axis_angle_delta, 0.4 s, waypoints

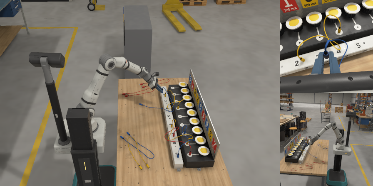R 328 -584 196, -14 -69 -71, -98 20 0, 11. Base. Camera -1344 -327 1480, 79 -4 -62, -4 -100 1

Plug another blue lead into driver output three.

position: 0.3 -4.2 -8.5; rotation: -0.72 -0.27 0.64 0.4; gripper: 0.0
